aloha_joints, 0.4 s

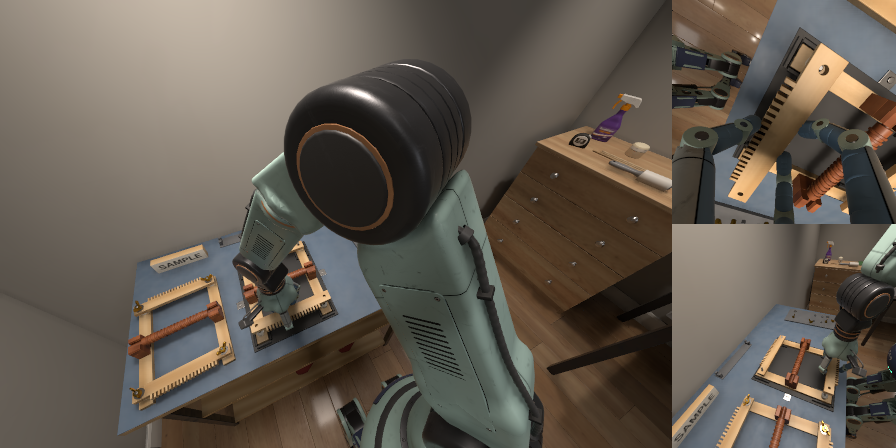R joints -30 22 123 -10 30 39, 332 195 83, 0 -3 -100, 100 0 0, 42, tips 0 -36 147, 21 13 146, -23 13 146. Torso joints 281. Base. Camera 44 177 710, 61 -28 -74, -42 -91 0
[-0.522, 0.376, 2.150, -0.175, 0.522, 0.673, 0.30, 0.000, -0.036, 0.147, 0.021, 0.013, 0.146, -0.023, 0.013, 0.146, 0.281, 0.000, 0.000, 0.000]

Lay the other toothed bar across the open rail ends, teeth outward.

[-0.512, 0.414, 2.125, -0.139, 0.528, 0.632, 0.19, 0.000, -0.025, 0.144, 0.021, 0.006, 0.144, -0.024, 0.008, 0.145, 0.281, 0.000, 0.000, 0.000]
